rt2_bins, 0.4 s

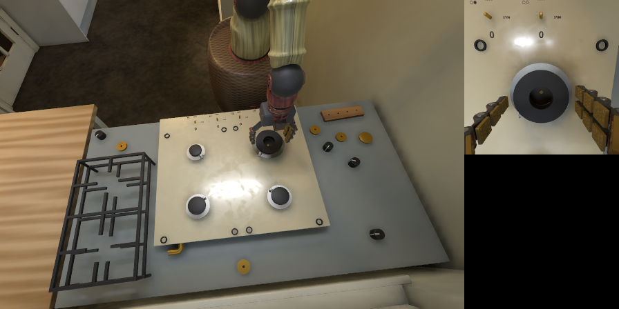R 443 -18 99, 0 0 -100, 4 100 0, 108. Base. Camera 781 -193 747, -42 5 -91, 18 98 -4

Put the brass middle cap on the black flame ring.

0 131 181 150 129 127 128 126 128 128 128
